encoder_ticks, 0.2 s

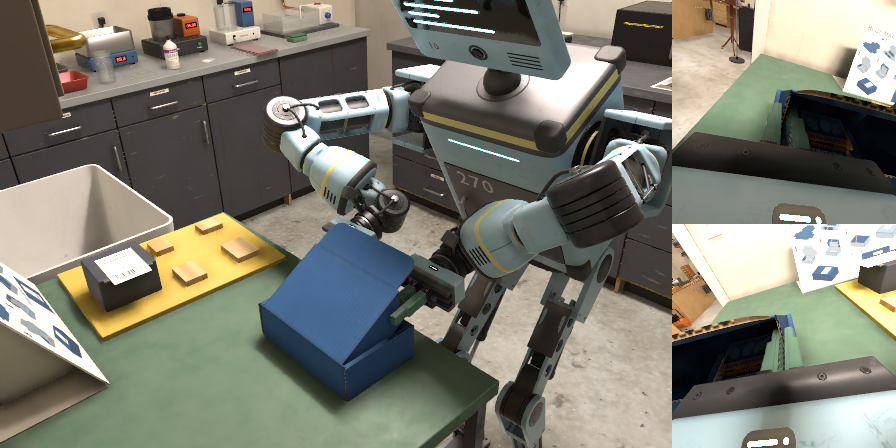R joints 124 26 -121 131 1 -102 121, 530 -106 956, 98 -2 -18, -3 -100 -4, 4. L joints 134 18 -132 130 9 -100 133, 530 104 955, 98 1 -19, 2 -100 3, 9. Torso joints 386. Base. Camera 1094 653 1562, -56 -68 -48, -75 66 -5
3457,2343,668,3536,2065,892,3420,4,3575,2256,548,3533,2150,908,3565,9,386,0,0,2048

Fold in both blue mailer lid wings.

3467,2354,682,3565,2103,899,3396,26,3588,2266,562,3559,2182,915,3544,26,387,0,0,2048
